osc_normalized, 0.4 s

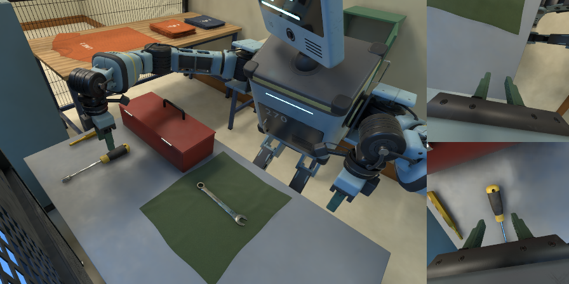R 623 -388 82, 1 0 -100, 7 100 0, 56. L 374 259 136, -1 0 -100, -100 5 0, 32. Base. Camera 854 234 610, -60 -46 -66, -66 75 7

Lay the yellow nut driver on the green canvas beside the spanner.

[-0.029, 0.020, -0.249, 0.000, -0.001, 0.013, -0.03, 0.000, 0.000, 0.000, 0.000, 0.000, 0.000, 0.42, 0.000, 0.000, 0.000]
